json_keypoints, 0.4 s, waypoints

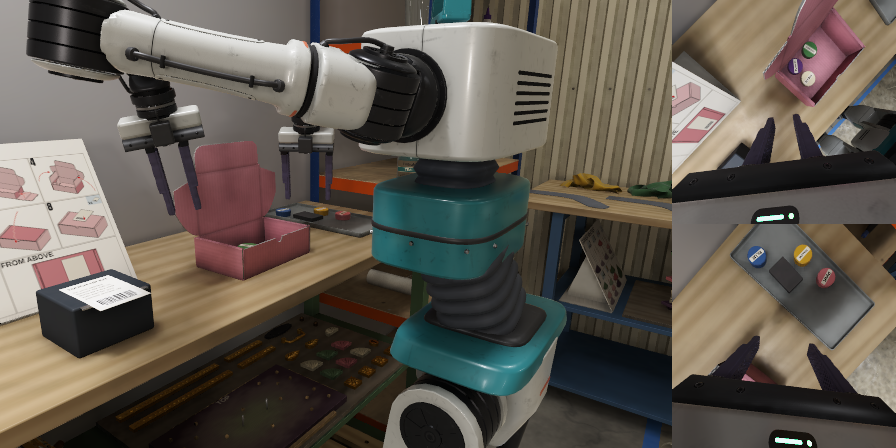R 507 -194 112, 12 -18 -98, -83 -56 0, 89. L 465 209 162, 2 -24 -97, -60 -78 18, 34. Base. Camera -267 742 361, 57 -78 -26, -80 -59 1
{"right": {"points": [492.4, -171.8, 229.5, 552.4, -162.9, 112.5, 462.3, -224.4, 112.4]}, "left": {"points": [462.7, 237.6, 278.3, 448.3, 187.9, 166.7, 481.0, 230.0, 156.8]}, "base": [0.0, 0.0, 0.000]}

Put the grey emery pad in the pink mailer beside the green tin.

{"right": {"points": [571.7, -256.3, 206.3, 629.6, -273.7, 89.2, 521.9, -290.3, 89.1]}, "left": {"points": [462.7, 236.7, 278.3, 448.2, 187.6, 166.5, 480.8, 229.8, 156.8]}}
